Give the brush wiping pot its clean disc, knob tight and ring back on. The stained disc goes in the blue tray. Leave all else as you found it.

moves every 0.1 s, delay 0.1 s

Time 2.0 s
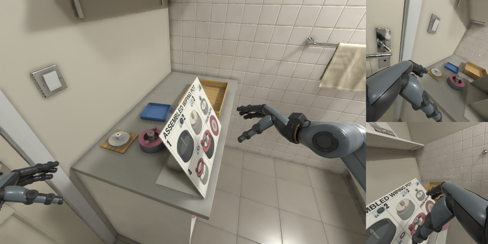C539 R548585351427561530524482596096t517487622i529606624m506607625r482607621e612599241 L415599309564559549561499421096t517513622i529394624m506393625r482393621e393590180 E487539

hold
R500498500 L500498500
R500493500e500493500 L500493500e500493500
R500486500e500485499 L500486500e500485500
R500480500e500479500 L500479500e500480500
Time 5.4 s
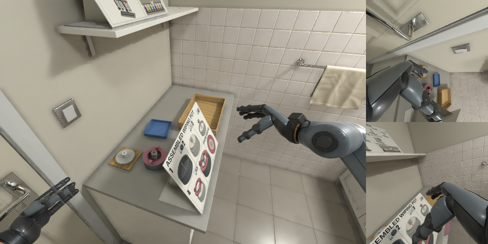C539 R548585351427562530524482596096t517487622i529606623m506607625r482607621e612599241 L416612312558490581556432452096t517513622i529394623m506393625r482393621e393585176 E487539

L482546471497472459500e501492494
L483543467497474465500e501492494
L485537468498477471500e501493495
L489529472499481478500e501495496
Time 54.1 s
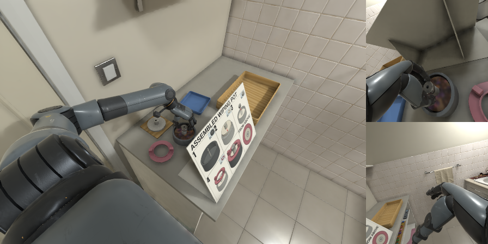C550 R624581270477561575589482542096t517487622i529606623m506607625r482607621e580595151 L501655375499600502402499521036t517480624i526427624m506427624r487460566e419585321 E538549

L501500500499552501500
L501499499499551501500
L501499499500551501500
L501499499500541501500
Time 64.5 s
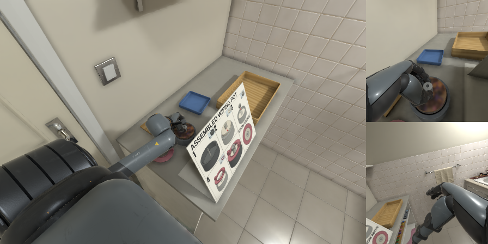C550 R624581270477561575589482542096t517487622i529606623m506607625r482607621e580595151 L500655374547588505510500401016t516468622i525434624m506435624r487460559e422616278 E538549

L510471535500497499500t505471487m500515493r500499499e512498535
L514484546500496500500t505475489i499514495m500514493r500499499e521499542
L516494552500494500500t504482493i499510497m500511495r500499499e528500542
L517498553500494500500t504479492i499512496m500512494r500499499
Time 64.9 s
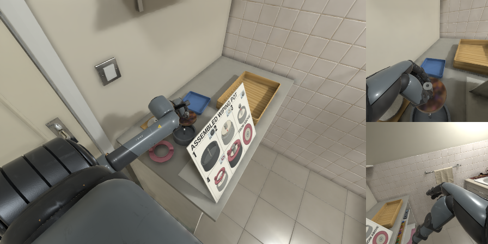C550 R624581270477561575589482542096t517487622i529606623m506607625r482607621e580595151 L504644387547588507514500401016t516467622i525434624m506435624r487459558e427615290 E538549

L516499553500494500500t504476490i499514496m500513494r500499499
L516499553501494500500t504473488i499515495m500514493r500499499
L517499553501493500500t504469487i498519494m500518492
L517500553501493500500t504468486m500519492
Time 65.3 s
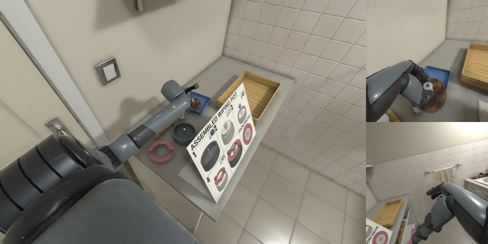C550 R624581270477561575589482542096t517487622i529606623m506607625r482607621e580595151 L511643410547588510523499403017t517467622i525434624m506435624r486458556e442613307 E538549

L516502552501494500500t505468486
L513515542501495500500t505469487m500518492
L509529530501496500500t505472488i499517494m500517492
L505534516t505475490i499515495m500515493
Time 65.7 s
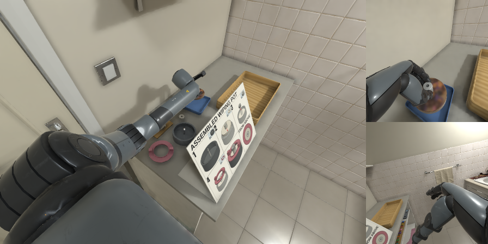C550 R624581270477562575589482542096t517487622i529606623m506607625r482607621e580595151 L518646431546588514531499405016t516467622i525434624m506435624r486457556e459605321 E538549

L502530505t504477491i499514495m500514493
L500520499t504478492i499513496m500514494
L499510499t503481494i499511497m500512495
L500504500t503486496i499509498m500509496
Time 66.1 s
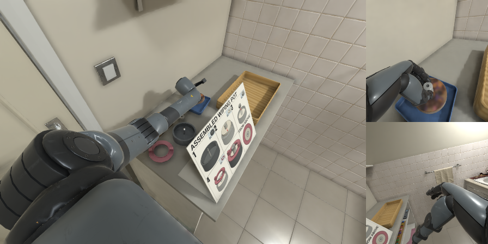C550 R624581270477562575589482542096t517487622i529606623m506607625r482607621e580595151 L519658435546588515533500405017t517468623i525434624m506435624r486457556e467603323 E538549

Lt502486496i499508498
hold
hold
hold
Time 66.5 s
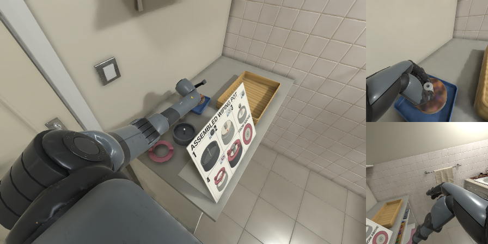C550 R624581270477562575589482542096t517487622i529606623m506607625r482607621e580595151 L519659435546588516533500406018t517469623i525434625m506436624r486457556e468603323 E538549

L499500499t502483495i499509497m500509496
L499503499501500501500
L499505499
L499505499501500501500
L498504499501500501500
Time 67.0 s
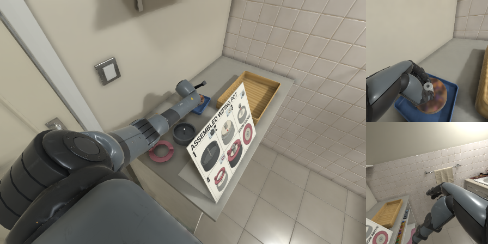C550 R624581270477561575589482542096t517487622i529606623m506607625r482607621e580595151 L519660435545588517533501406017t517469623i525435624m506436624r486457556e468603323 E538549

L498505498501500501500
L499505498502500501500
L499505499
L499505499501500501500
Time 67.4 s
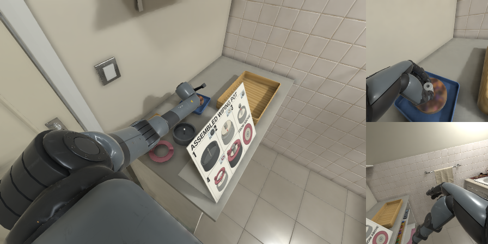C550 R624581270477561575589482542096t517487622i529606623m506607625r482607621e580595151 L518662434544588519533504406017t517469623i525435624m506436624r486457556e468604322 E538549

L499505499501500501500
L499505499
L499504499501500500500
L500503500
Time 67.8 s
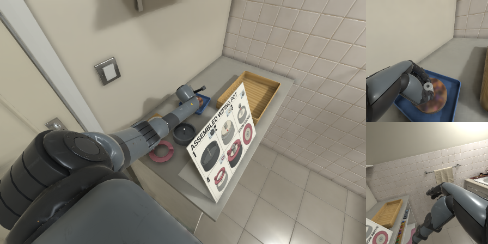C550 R624581270477562575589482542096t517487622i529606623m506607625r482607621e580595151 L518665434543588520533505406017t517469623i525435624m506436624r486457556e468604321 E538549

L500504500
L500503500
L500504500
L499503500
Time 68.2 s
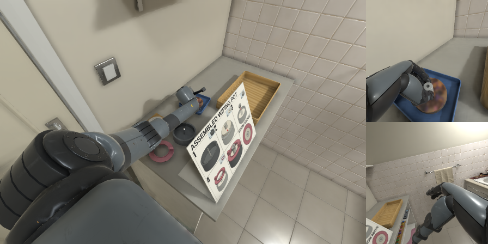C550 R624581270477562575589482542096t517487622i529606623m506607625r482607621e580595151 L518666434543588520533506406017t517469623i525435624m506436624r486457556e469604321 E538549

hold
Lt501480493i499511497m500511495
Lt501481494i499510497
Lt501480493i499511497
Lt501490497i500505499m500506498
L500500500t501500500i500500501m500501500
Lt500501500i500499500m500499500
L500499500t500502500i500499500m500498500
L500496500t500502500i500498499m500497500
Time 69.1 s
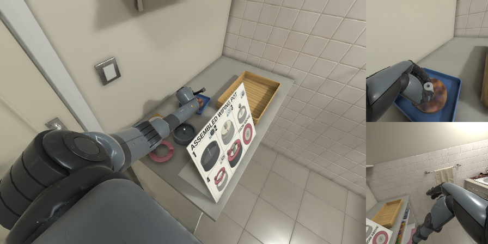C550 R624581270477561575589482542096t517487622i529606623m506607625r482607621e580595151 L518666434543588520533506406020t517471623i525433625m506435624r486457556e469604322 E538549

L500491500t500502500i500497500m500497500e492499501
L499481499t500509500i501492500m500492500r500501504
L497470498500499500500t500510500m500492500r500502506
L488470490499494500500m500493500r500502508
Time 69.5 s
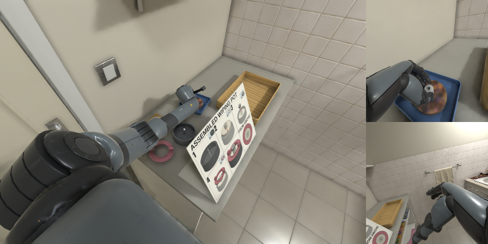C550 R624581270477561575589482542096t517487622i529606623m506607625r482607621e580595151 L517663434543588520533506406028t517474623i526429625m506431624r487458557e466605321 E538549

L473480478499487499500
L461491469499482499500r500500504
L456496465499479499500t499501500
L456499465499478499500
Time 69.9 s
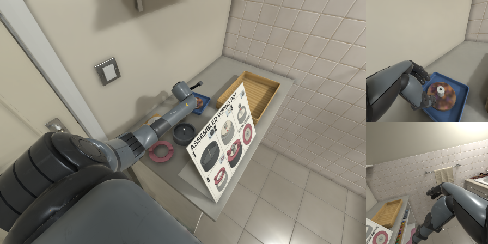C550 R624581270477561575589482542096t517487622i529606623m506607625r482607621e580595151 L507653426539588526548505413041t517482623i526424625m506424624r487460565e455612313 E538549

L457501465499479499500r500500501e481515468
L458502465499479499500e482513469
L456501466499479499500e486511469
L457501466499479499500e490510469
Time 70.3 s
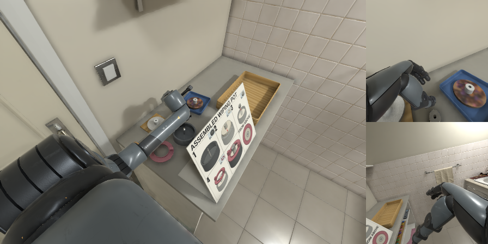C550 R624581270477561575589482542096t517487622i529606623m506607625r482607621e580595151 L486653410530588538576503435042t517482623i526424625m506424624r487460567e445620295 E538549

L457501466499479499500e492508470
L463503470499481499500e495506474
L471505477499485499500e497504481
L481506486499490500500
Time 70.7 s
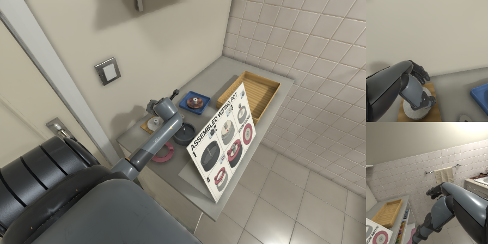C550 R624581270477561575589482542096t517487622i529606623m506607625r482607621e580595151 L470653398521588544590501456042t517482623i526424625m506424624r487460567e442622286 E538549

L490504493499495500500
L496502497
L499501499500499500500
hold
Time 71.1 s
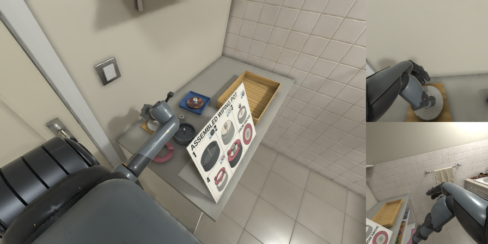C550 R624581270477561575589482542096t517487622i529606623m506607625r482607621e580595151 L464654394517588545594500465042t517482623i526424625m506424624r487460567e441623282 E538549

L500500500
hold
hold
L499508497t500498500i500501500
L498516494t501490499i500505499m500504499r500500498
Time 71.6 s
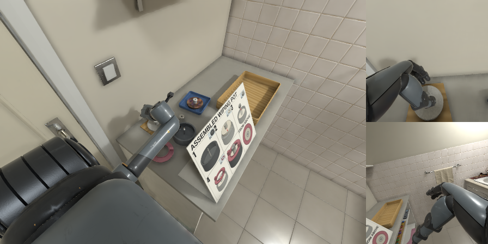C550 R624581270477561575589482542096t517487622i529606623m506607625r482607621e580595151 L464654393517588545594500465042t517482623i526424625m506424624r487460567e442623282 E538549

L499520495t500498500i500501500m500501500r500501500
L500518498t501491498i500505499m500505499r500500499
L500516499t500504501i500499501m500500501r500500501
L500513500
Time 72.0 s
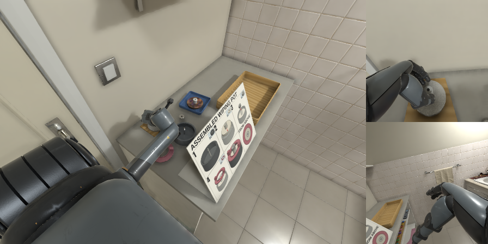C550 R624581270477561575589482542096t517487622i529606623m506607625r482607621e580595151 L464662392517588545594500465031t517475622i526428624m506427624r487460566e442623280 E538549

L500508500
Li500499500
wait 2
Lt500493500i499507500m500506500
Lt500488500i499512500m500511500
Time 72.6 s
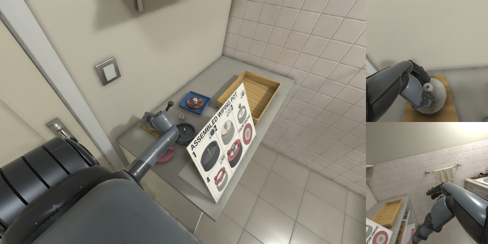C550 R624581270477561575589482542096t517487622i529606623m506607625r482607621e580595151 L464665392517588545594500465038t517480624i526426625m506426625r487460567e442623280 E538549

Lt500494499i500503499m500503499
Lt501483495i499507497m500507497r500500498
Lt503474490i499510496m500510495r500500497
Lt502482494i499510498m500510497
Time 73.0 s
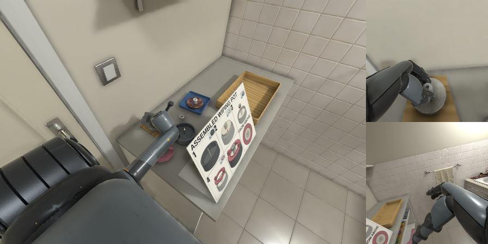C550 R624581270477561575589482542096t517487622i529606623m506607625r482607621e580595151 L464665392517588545594500465020t517470623i525434624m506433623r487460566e442623280 E538549

L500499500t502483495m500510497r500500497
L500498500t502480493i499511497m500512496r500500497
L500495500t502477491i499512496m500513495r500500497
L499490500t503475490i499513496m500514495r500500497
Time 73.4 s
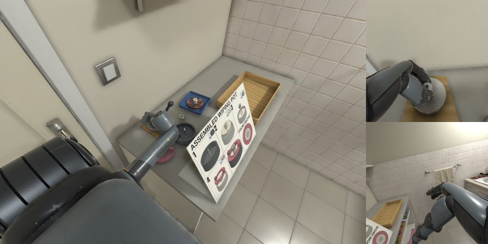C550 R624581270477561575589482542096t517487622i529606623m506607625r482607621e580595151 L464665392517588545594500465017t517468622i525436624m506434623r487460562e442623280 E538549

L499481500e496498503
L500471500t503474490i499513496r500499497
L503464499500503500500
L509461496500508500500t503475490
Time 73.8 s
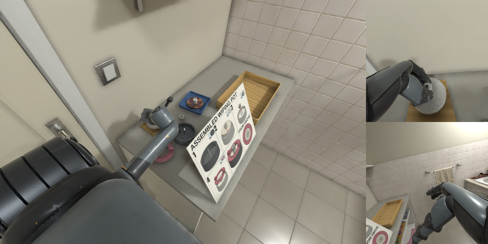C550 R624581270477561575589482542096t517487622i529606623m506607625r482607621e580595151 L464657392517588545594500465016t517468622i525436624m506435624r487459559e441623280 E538549

L517468492500515500500t503476491i499512496r500499499
L526484487500523500500t502477491m500513495e481496491
L531496485500529500500t503475490r500499499e476494489
L533500484500531500500i499513496m500514494e476492490
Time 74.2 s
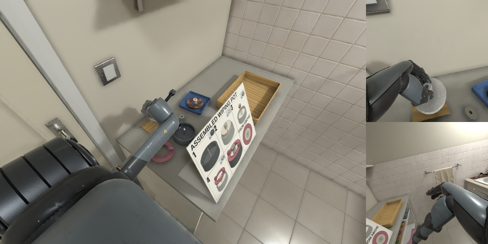C550 R624581270477561575589482542096t517487622i529606623m506607625r482607621e580595151 L471645388526588540584500446016t517468623i525436624m506435624r487458557e436622278 E538549

L534500484500531500500e477491494
L534500485500531500500t502476491i499512496e477490499
L534500485500531499500e478489504
L534500485500530499500t502477491m500513495e479487509
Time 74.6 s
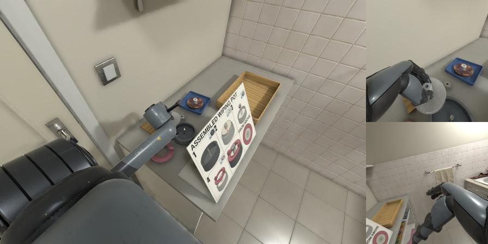C550 R624581270477561575589482542096t517487622i529606623m506607625r482607621e580595151 L488645380542588522547500412016t517468623i525436624m506435624r486458556e424617276 E538549

L529502487500526500500
L521506491500519500500
L513508495500512499500t503478492i499511496
L507505498500506499500
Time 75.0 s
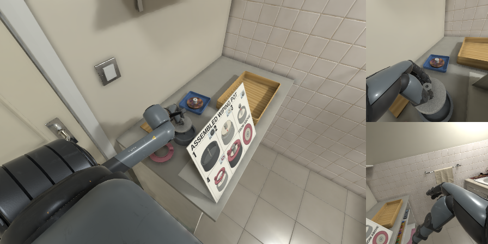C550 R624581270477561575589482542096t517487622i529606623m506607625r482607621e580595151 L498646375546588508517500401016t517468623i525436624m506434624r486458556e420614280 E538549

L503502499500503500500
hold
hold
hold
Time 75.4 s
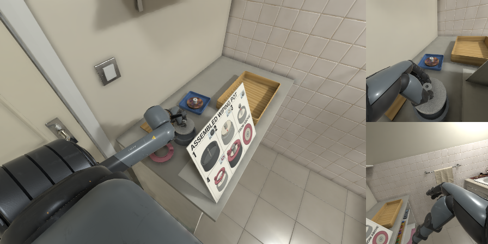C550 R624581270477561575589482542096t517487622i529606623m506607625r482607621e580595151 L500647374547588505510500401016t517468623i525436624m506435624r486458556e419613281 E538549

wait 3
L501502499501500502500
L501504499501500503500
L502505499501500503500
L502504500501500502500
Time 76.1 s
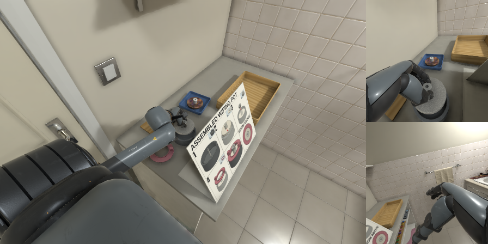C550 R624581270477561575589482542096t517487622i529606623m506607625r482607621e580595151 L501648374545589506511501401016t517468623i525436624m506435624r486458556e420614281 E538549

L501505500
L500505500
L500505500
L500505500
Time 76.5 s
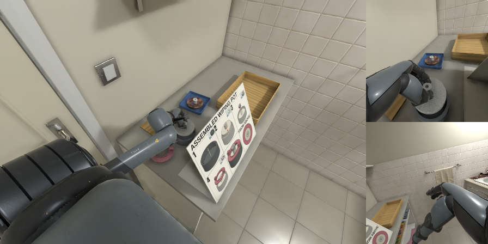C550 R624581270477561575589482542096t517487622i529606623m506607625r482607621e580595151 L501651374544590507510502401016t517468623i525436624m506435624r486458556e420614280 E538549

L500505500
L500505500500503500500
L499504500500510500500
L499503500500514500500
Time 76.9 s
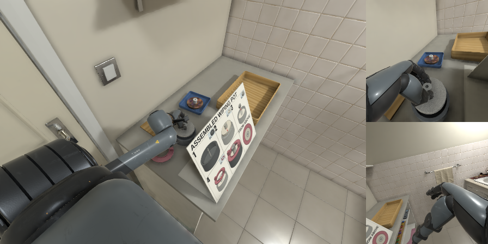C550 R624581270477561575589482542096t517487622i529606623m506607625r482607621e580595151 L501653374544590505507502400016t517468623i525436624m506435624r486458556e419613282 E538549

L499503501500516500500
L499504501500516500500
L499504501500516500500
L499504500500512500500
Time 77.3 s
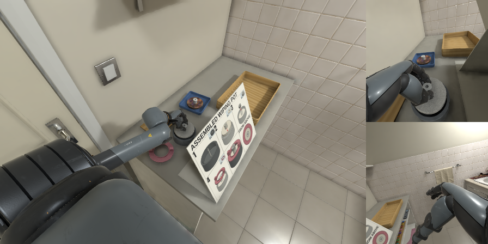C550 R624581270477561575589482542096t517487622i529606623m506607625r482607621e580595151 L501654374544590496486502401016t517468623i525436624m506435624r486458556e413607287 E538549

L500503500500506500500
L500504500
L500505500
L500505500
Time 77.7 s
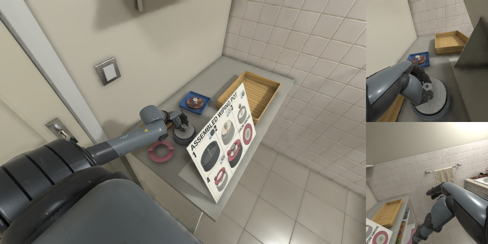C550 R624581270477561575589482542096t517487622i529606623m506607625r482607621e580595151 L501656374543590491475502403016t517468623i525436624m506435624r486458556e410604291 E538549

L500505500
L500505500
L500505500
L499505500
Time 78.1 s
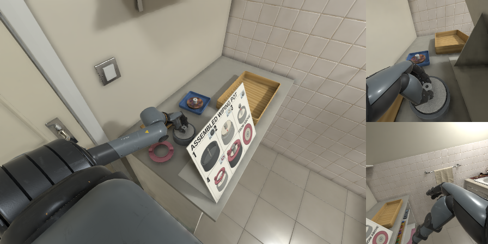C550 R624581270477561575589482542096t517487622i529606623m506607625r482607621e580595151 L501658374543590491475502403016t517468623i525437624m506435624r486458556e411604291 E538549

L500505500
L500505500
L500505500t501477492
L500505500
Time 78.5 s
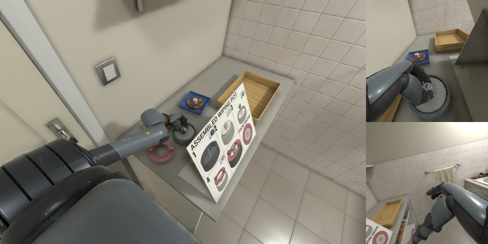C550 R624581270477561575589482542096t517487622i529606623m506607625r482607621e580595151 L501661374543590491475502403016t517468623i525436624m506435624r486458556e412605290 E538549

L500505500
L500504500
hold
hold
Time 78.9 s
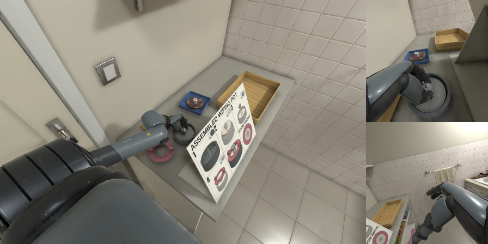C550 R624581270477561575589482542096t517487622i529606623m506607625r482607621e580595151 L501662374543590491475502403016t517468623i525437624m506435624r486458556e412606290 E538549

Lt501489497i500505499m500507498
Lt500501500i500501500m500501500
L499500499i500499500m500499500
L500499499t500501500i500499500m500498500
L500494500t500501500i500498500m500498500
L500487500t500502500i500498500m500498500
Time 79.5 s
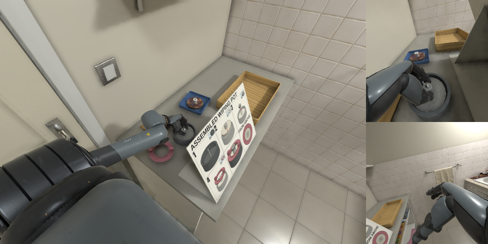C550 R624581270477562575589482542096t517487622i529606623m506607625r482607621e580595151 L501662374543590491475502403021t517471623i525434624m506432624r486458556e412606290 E538549

L499477503500498501500t500511500i501491500m500492500r500501504e494492505
L500471508500495504500t500511500i501490500m500492500r500502506
L499478523501488510500i501493500r500502507
L499488539501480516500m500498500r500501506
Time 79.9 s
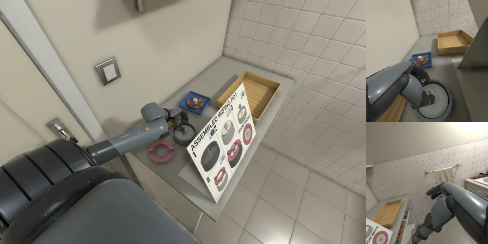C550 R624581270477561575589482542096t517487622i529606623m506607625r482607621e580595151 L500652377539592494481502402039t517480623i526425624m506425624r487459561e411603292 E538549

L499495547499475519500r500500504
L500499549498474520500
L499506547497475520500r500500501
L499513541497478518500r500500501
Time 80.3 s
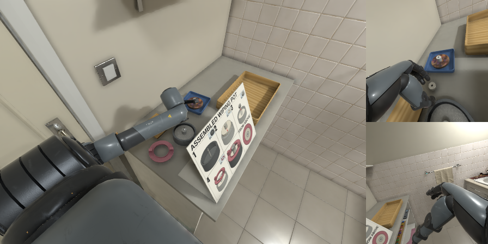C550 R624581270477562575589482542096t517487622i529606623m506607625r482607621e580595151 L499651397514599501516499401042t517482623i526424624m506424624r487460566e428608305 E538549

L500520525498486511500e535496523
L500523509
L499518501
L499510499
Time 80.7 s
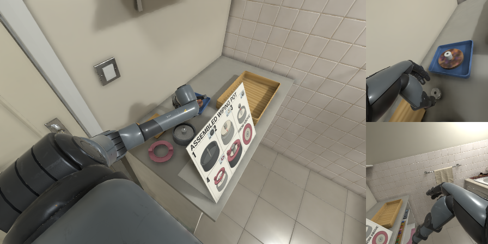C550 R624581270477562575589482542096t517487622i529606623m506607625r482607621e580595151 L498659405500600500533499406042t517482623i526424624m506424624r487460567e443607316 E538549

L500504500
L500502500500500501500
hold
L500500500
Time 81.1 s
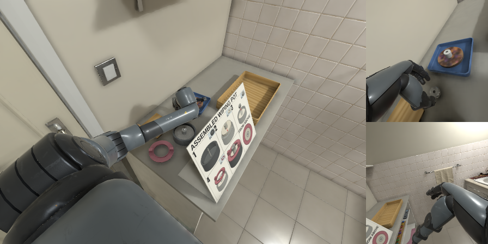C550 R624581270477562575589482542096t517487622i529606623m506607625r482607621e580595151 L498661405500600500533500405042t517482623i526424624m506424624r487460567e444608315 E538549

hold
hold
hold
hold
L500507500t500499500
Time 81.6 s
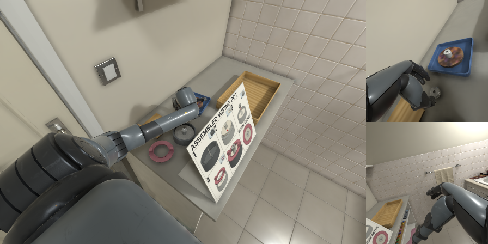C550 R624581270477561575589482542096t517487622i529606623m506607625r482607621e580595151 L498661405500600500533500405042t517482623i526424624m506424624r487460567e444608316 E538549

L500514500t501492499i500503500m500504499r500500499
L500517500t500498500i500501500m500502500r500500501
L500515500t500494500i500503500m500503500r500500499
L500513500t501485497i499508499m500508498r500500497
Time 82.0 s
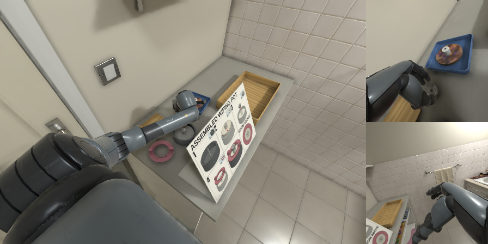C550 R624581270477561575589482542096t517487622i529606623m506607625r482607621e580595151 L498666406500600500533500405035t517478623i526426624m506426624r487460566e445609315 E538549

L500510500t500502500i500500501m500500501r500501500
L500506500t500507501i500498501m500498501r500500501
Lt500510501i500496500m500496501
Lt500504501i500499500
